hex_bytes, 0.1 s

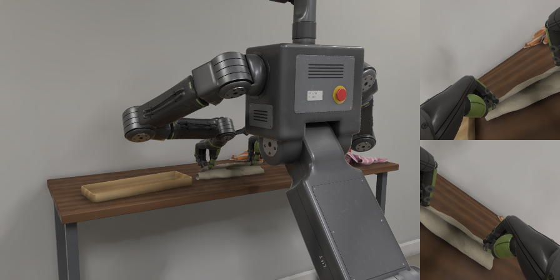R 164 319 1515, -20 95 23, -44 -30 85, 0, tips 15 38 125, 22 49 125, 5 48 125, -12 47 121, -27 49 110. L -2 319 1433, -8 95 30, 44 31 -84, 0, tips 15 -43 124, 27 -48 125, 3 -51 125, -13 -47 122, -28 -49 109. Base. Camera 376, 0 16 99, 100 0 0

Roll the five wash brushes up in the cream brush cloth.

8027B97FF8047E880DFFF8008008008008008008008008008008008008008008007FD8328047F2820813FFF800800800800800800800800800800800800800800800800800800
